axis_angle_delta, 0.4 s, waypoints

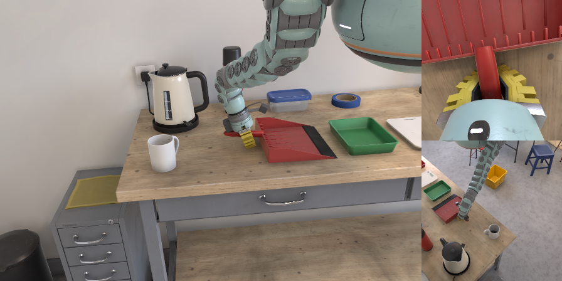R 284 -400 20, -31 0 -95, 0 100 0, 0. Camera 436 721 593, -2 -90 -44, -100 5 -7

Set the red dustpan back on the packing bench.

position: 0.1 0.1 0.0; rotation: -0.78 -0.50 0.38 0.5; gripper: 3.6
